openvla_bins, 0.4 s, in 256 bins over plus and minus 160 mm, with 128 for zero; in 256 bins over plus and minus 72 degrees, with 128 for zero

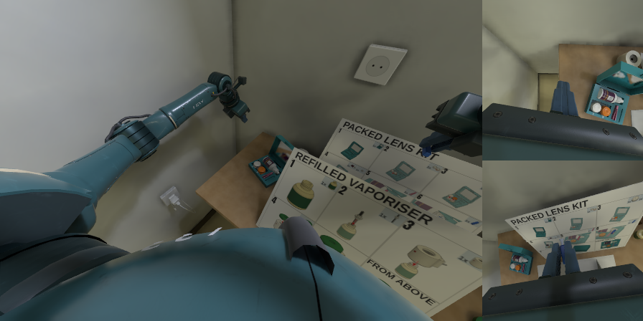R 397 -34 339, 26 20 94, 79 52 -33, 9. L 13 -176 700, 38 32 87, 63 59 -50, 0. Base. Head 17 49. Camera 578, 0 -66 -75

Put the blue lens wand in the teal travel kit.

61 98 150 122 136 131 14 128 128 128 128 128 128 0 128 128 128 128 128
